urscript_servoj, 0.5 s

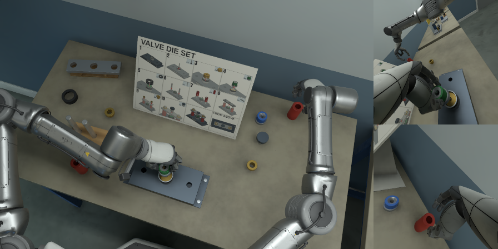R joints 70 56 -48 55 88 -65 -18, 825 -450 108, 0 0 -100, 90 44 0, 49, tips 13 18 134, 26 83 136, 7 83 136, -11 43 71. L joints 90 50 -78 137 68 -52 46, 458 -47 132, 0 0 -100, -34 94 0, 29, tips 14 -25 134, 26 -70 136, 7 -71 135, -11 -47 60. Torso joints 666. Base. Camera 174 -203 1157, 40 11 -91, 26 -97 -1
servoj([1.2260, 0.9823, -0.8362, 0.9523, 1.5396, -1.1420, -0.3126]) # right
rq_move(134) # right
set_thumb([0.013, 0.018, 0.134]) # right
set_index([0.026, 0.083, 0.136]) # right
set_middle([0.007, 0.083, 0.136]) # right
set_ring([-0.011, 0.043, 0.071]) # right
servoj([1.5725, 0.8782, -1.3633, 2.3965, 1.1954, -0.9130, 0.7988]) # left
rq_move(183) # left
set_thumb([0.014, -0.025, 0.134]) # left
set_index([0.026, -0.070, 0.136]) # left
set_middle([0.007, -0.071, 0.135]) # left
set_ring([-0.011, -0.047, 0.060]) # left
set_torso([0.666])
set_base([0.000, 0.000, 0.0000])

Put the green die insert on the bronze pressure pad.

servoj([1.2253, 0.9830, -0.8360, 0.9540, 1.5395, -1.1414, -0.3119]) # right
rq_move(135) # right
set_middle([0.007, 0.083, 0.135]) # right
servoj([1.5612, 0.8703, -1.3634, 2.4025, 1.1823, -0.9068, 0.8048]) # left
rq_move(219) # left
set_thumb([0.013, -0.046, 0.129]) # left
set_index([0.024, -0.057, 0.132]) # left
set_middle([0.007, -0.063, 0.132]) # left
set_base([0.000, 0.000, -0.0003])
